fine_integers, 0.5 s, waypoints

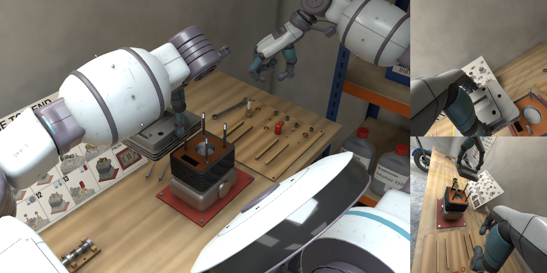R 639 -586 1049, 1 0 -100, 59 81 0, 18, tips 24 31 134, 26 84 135, 9 54 93. L 651 -195 1123, 2 2 -100, -99 -11 -2, 94, tips 22 -2 153, 30 -116 155, 6 -116 155. Base. Camera -30 322 1786, 55 -53 -65, -70 -71 -1
63935,-58640,104872,9651,29766,5,1771,2426,3119,13365,2553,8424,13517,855,5435,9326,65140,-19514,112274,-23196,20841,-30,9380,2156,-185,15337,3034,-11583,15501,621,-11625,15454,0,0,0

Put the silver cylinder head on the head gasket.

63901,-58637,104893,9648,29753,27,1511,2416,3228,13251,2572,7995,13402,856,5440,9329,62450,-24261,111524,-23013,21042,-33,7931,2251,-3461,15159,2970,-9480,15582,646,-10413,15357,-17,-6,-2
